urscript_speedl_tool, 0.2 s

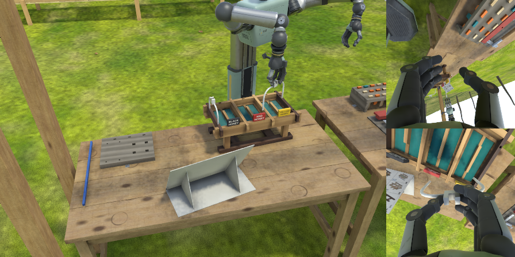R 382 840 1547, 0 100 1, 75 0 66, 27, tips 0 -21 145, 23 15 145, 0 24 147, -23 15 145. L 973 868 2048, -24 81 -53, 61 -29 -73, 34, tips 0 27 145, 23 -25 147, 0 -25 147, -23 -25 147. Base. Camera 1251, -3 59 81, 100 6 0

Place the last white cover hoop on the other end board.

speedl(in_tool([0.021, 0.228, 0.020, 0.00, -0.01, -1.41]), a=5) # right
rq_move(230) # right
set_thumb([0.000, 0.000, 0.000]) # right
set_index([0.000, 0.000, 0.000]) # right
set_middle([0.000, 0.000, 0.000]) # right
set_ring([0.000, -0.006, 0.000]) # right
speedl(in_tool([0.000, 0.000, 0.000, 0.00, 0.00, 0.00]), a=5) # left
rq_move(186) # left
set_thumb([0.000, 0.000, 0.000]) # left
set_index([0.000, 0.000, 0.000]) # left
set_middle([0.000, 0.000, 0.000]) # left
set_ring([0.000, 0.000, 0.000]) # left
set_base([0.000, 0.000, 0.00])
